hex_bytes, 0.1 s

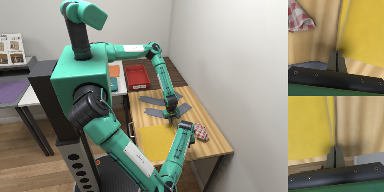R 240 906 612, 8 100 0, 97 -7 24, 3. L 192 905 844, 9 100 2, -97 9 -23, 3. Base. Camera 1739, 0 62 79, 100 1 0

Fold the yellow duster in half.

81377A7447487E07FBFC37F88847528AD8047FFF9B800800800
